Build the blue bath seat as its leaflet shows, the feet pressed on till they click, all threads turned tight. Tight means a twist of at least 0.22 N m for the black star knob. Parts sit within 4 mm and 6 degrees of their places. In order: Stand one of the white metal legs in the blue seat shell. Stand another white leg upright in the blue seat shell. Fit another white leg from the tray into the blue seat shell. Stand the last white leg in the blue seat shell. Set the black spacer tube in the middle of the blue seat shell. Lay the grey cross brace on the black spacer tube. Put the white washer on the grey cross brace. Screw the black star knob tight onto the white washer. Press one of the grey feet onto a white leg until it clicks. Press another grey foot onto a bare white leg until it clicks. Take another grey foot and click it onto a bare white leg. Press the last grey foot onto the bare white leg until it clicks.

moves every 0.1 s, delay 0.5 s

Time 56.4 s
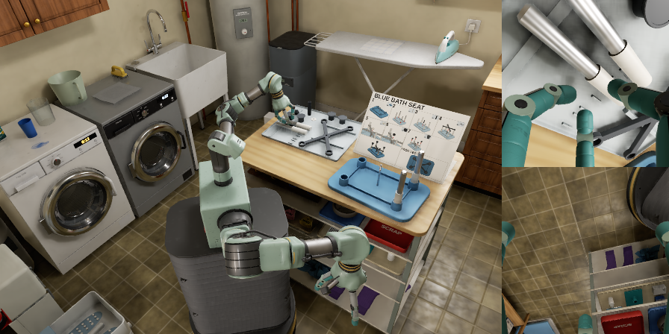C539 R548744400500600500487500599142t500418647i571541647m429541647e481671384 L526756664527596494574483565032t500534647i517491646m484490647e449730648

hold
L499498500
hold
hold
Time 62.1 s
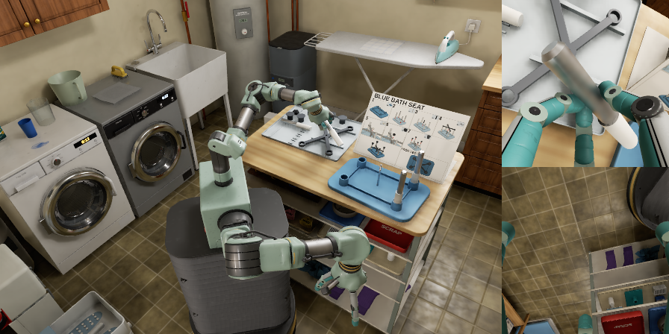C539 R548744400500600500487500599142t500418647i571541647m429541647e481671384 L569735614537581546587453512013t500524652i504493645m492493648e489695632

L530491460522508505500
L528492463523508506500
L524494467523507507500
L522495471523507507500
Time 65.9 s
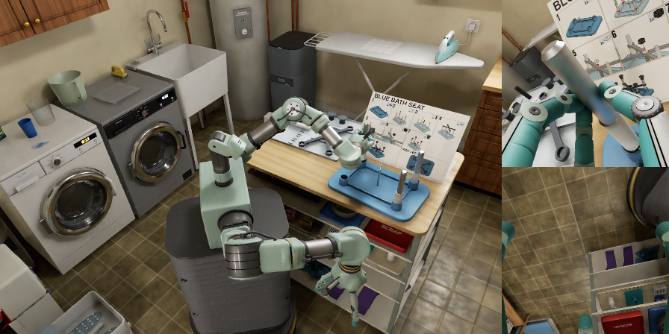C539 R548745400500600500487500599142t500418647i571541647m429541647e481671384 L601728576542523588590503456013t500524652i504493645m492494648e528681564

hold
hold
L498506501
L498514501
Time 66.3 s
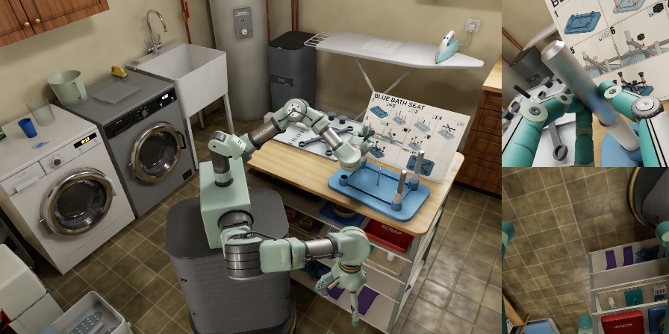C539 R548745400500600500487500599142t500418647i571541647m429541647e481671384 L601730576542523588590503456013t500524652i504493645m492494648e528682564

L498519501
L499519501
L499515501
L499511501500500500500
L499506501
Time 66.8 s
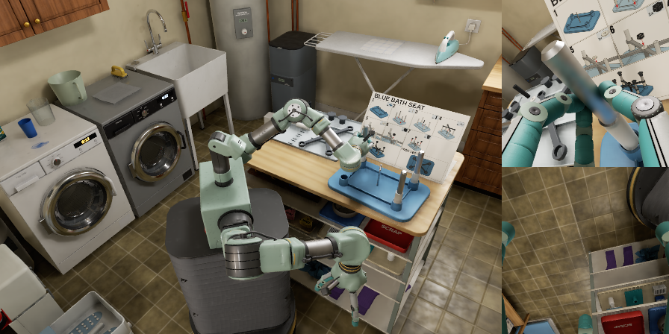C539 R548745400500600500487500599142t500418647i571541647m429541647e481671384 L601731576542523588590503456013t500524652i504493645m492494648e528682564

hold
hold
Lt500492496i504499499m492496500
Lt500514497i510494500m490494500
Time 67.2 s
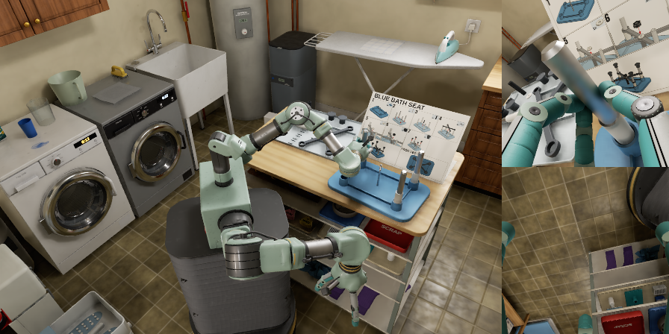C539 R548745400500600500487500599142t500418647i571541647m429541647e481671384 L601738576542523588590503456013t500524652i504493645m492494648e531685564

Lt500512496i510495499m490495499
Lt500512495i511496499m490495500
Lt500511497i508499501m497500500
Lt500503499i504501502m501502500
Lt500498500i501503502
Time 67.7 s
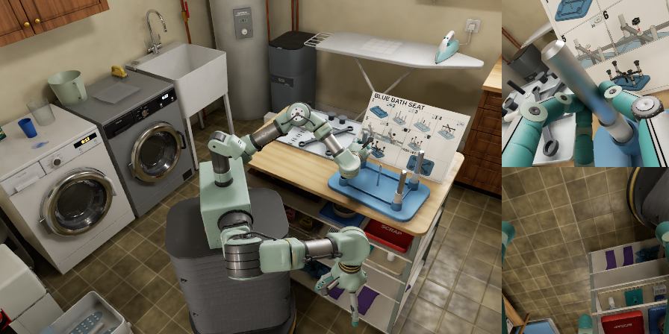C539 R548745400500600500487500599142t500418647i571541647m429541647e481671384 L601739576542523588590503456014t500524652i504492645m491493648e531686563

Lt500494500
Lt500495500
hold
hold
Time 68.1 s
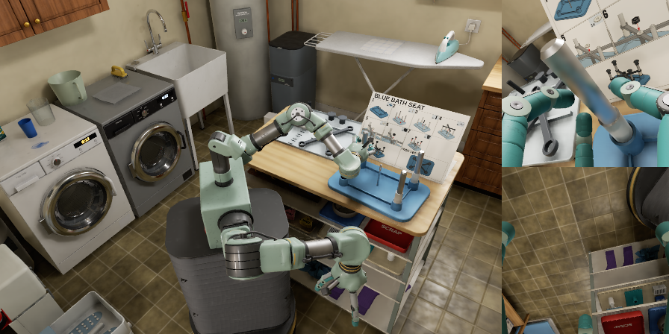C539 R548745400500600500487500599142t500418647i571541647m429541647e481671384 L601739576542523588590503456041t500541647i517487645m480488647e531686563

hold
hold
hold
hold
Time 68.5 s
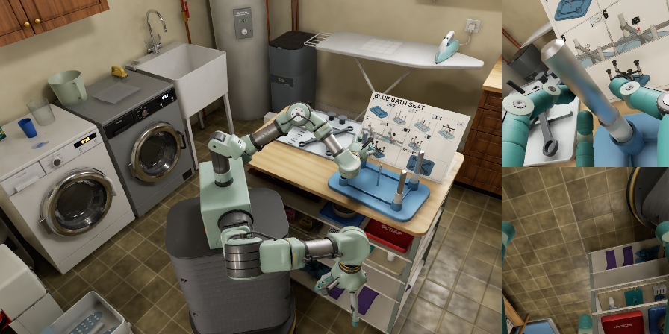C539 R548745400500600500487500599142t500418647i571541647m429541647e481671384 L601739576542523588590503456034t500536647i517490646m483490647e531686563

hold
L494492494
L489484488
L486474483499500499500
L485468482497500499500
L487463490491499497500
L488460500486498495500
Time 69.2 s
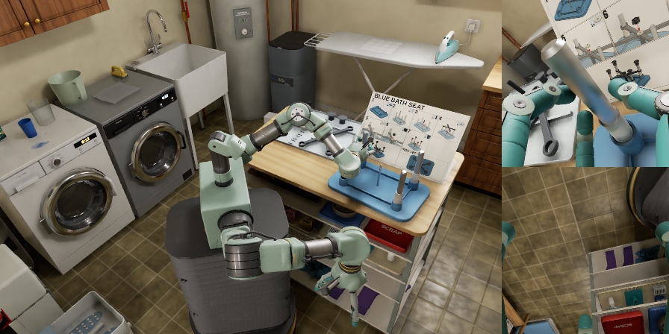C539 R548745400500600500487500599142t500418647i571541647m429541647e481671384 L601739576542523588590503456033t500534647i517490646m483490647e531686563

L489459511481497493500
L488461518478497492500
L486466524477496491500
L484472528477495491500
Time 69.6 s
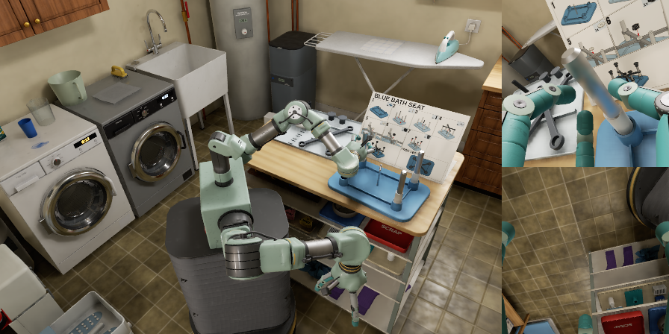C539 R548745400500600500487500599142t500418647i571541647m429541647e481671384 L597731570543524587590502456033t500534647i517490646m483490647e527679561

L481479533477494492500e479497555
L479486537476494492500
L476493542476493493500
L474499545477492493500
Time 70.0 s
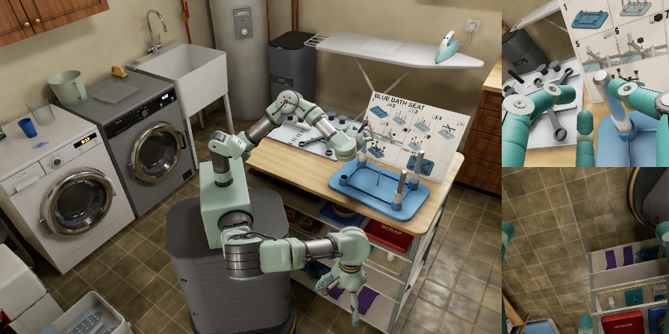C539 R548745400500600500487500599142t500418647i571541647m429541647e481671384 L594721572542536583590489459033t500534647i517490646m483490647e521674569

L472504548477492494500
L470509551477491495500
L469514554477490495500
L468519557477489496500
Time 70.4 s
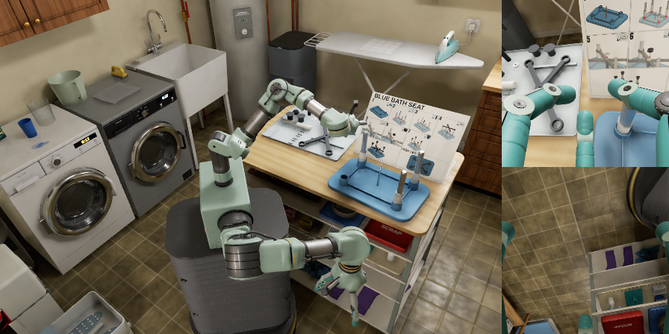C539 R548745400500600500487500599142t500418647i571541647m429541647e481671384 L589714581542552574590470470033t500534647i517490646m483490647e513671586

L467522558478489497500
L467525559478489498500
L466527559479489498500
L466528558479488499500
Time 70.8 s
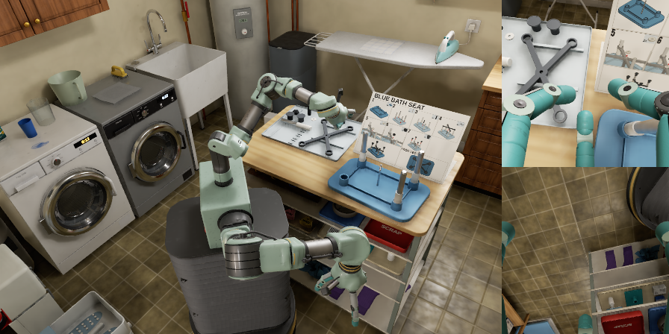C539 R548745400500600500487500599142t500418647i571541647m429541647e481671384 L579716598540569561589457489033t500534647i517490646m483490647e500677611

L466529558480488499500
L467530557480487500500
L467531557480487501500
L468531557481487502500
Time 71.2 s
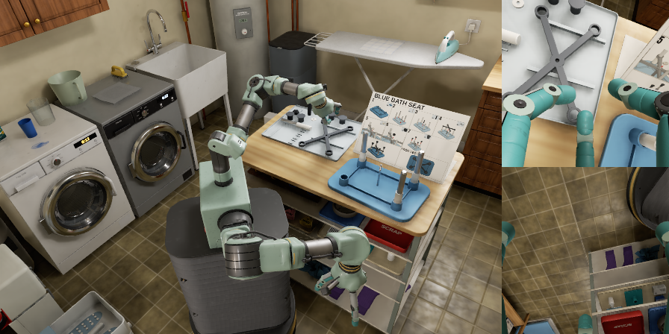C539 R548744400500600500487500599142t500418647i571541647m429541647e481671384 L568723616537580547588453511033t500534647i517490646m483490647e487689629

L467531557481487502500
L467531557481486503500
L467531557481486504500
L468530557481485505500
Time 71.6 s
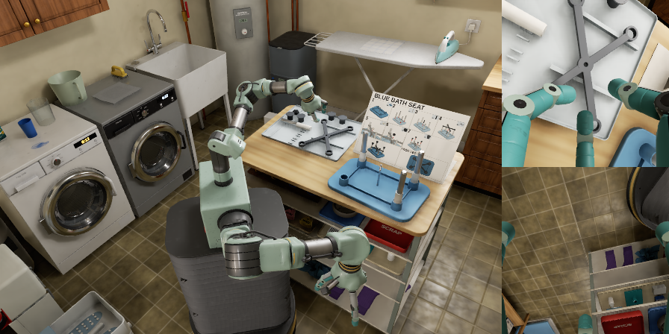C539 R548744400500600500487500599142t500418647i571541647m429541647e481671384 L559732631533588534584456531033t500534647i517490646m483490647e477700639

L469528555481485505500
L470525553481485506500
L472522547483486506500
L476518541485488506500
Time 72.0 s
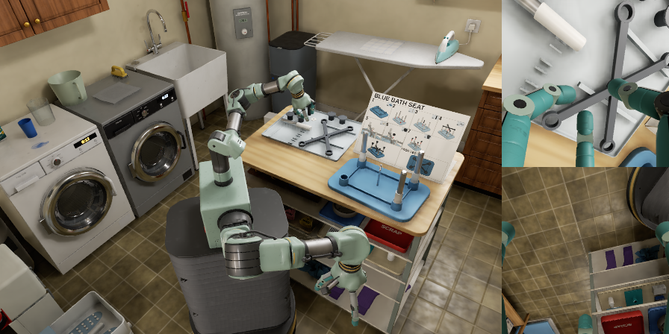C539 R548744400500600500487500599142t500418647i571541647m429541647e481671384 L547744651527595516578469554033t500534647i517490646m483490647e464714646

L482512530489490504500
L488507520493493503500
hold
L496500504
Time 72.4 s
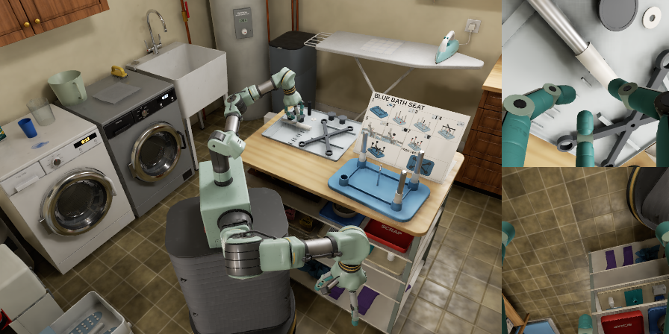C539 R548744400500600500487500599142t500418647i571541647m429541647e481671384 L536753669520598498569487571033t500534647i517490646m483490647e462718647

hold
hold
hold
hold
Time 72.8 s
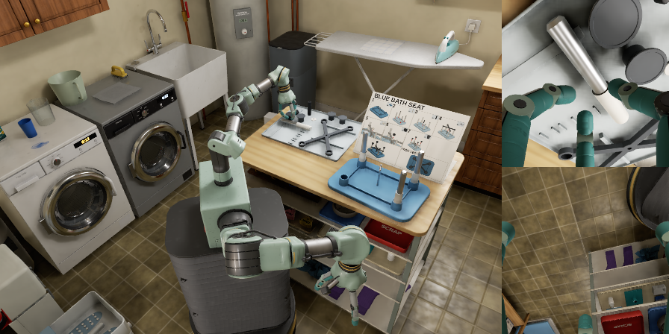C539 R548744400500600500487500599142t500418647i571541647m429541647e481671384 L531758678517598488561499579033t500534647i517490646m483490647e465718646

hold
L500498498
L500498497
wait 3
L498506499
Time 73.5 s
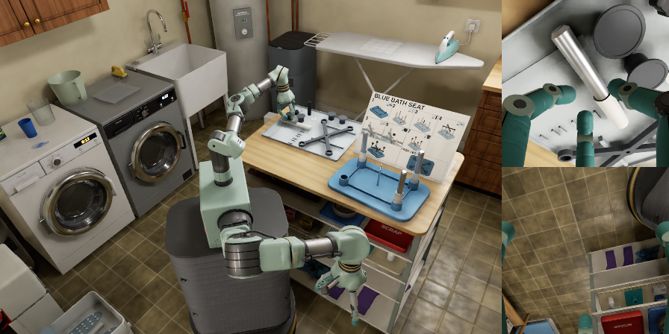C539 R548744400500600500487500599142t500418647i571541647m429541647e481671384 L530758679516598488561500579033t500534647i517490646m483490647e465718646

L498514500
L497522500
L498525500
L498522499
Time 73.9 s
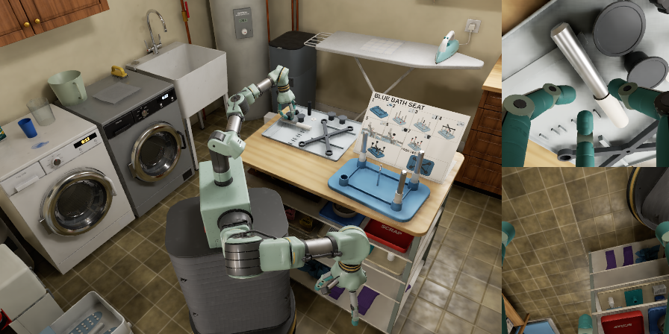C539 R548744400500600500487500599142t500418647i571541647m429541647e481671384 L530758678516598488561500579033t500534647i517490646m483490647e465718646

L499517499
L499510499
hold
hold
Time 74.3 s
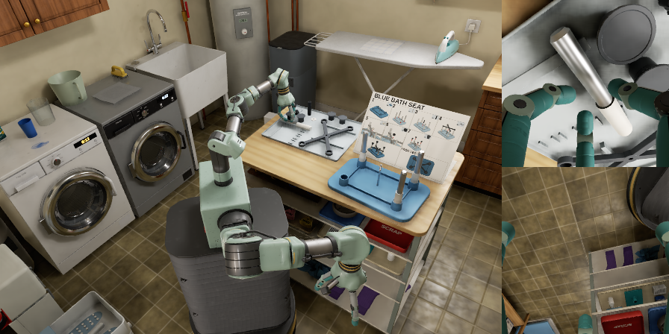C539 R548744400500600500487500599142t500418647i571541647m429541647e481671384 L530763678516598488561500579033t500534647i517490646m483490647e464720647

hold
hold
Lt500482501i487508497m512507498
Lt500480499
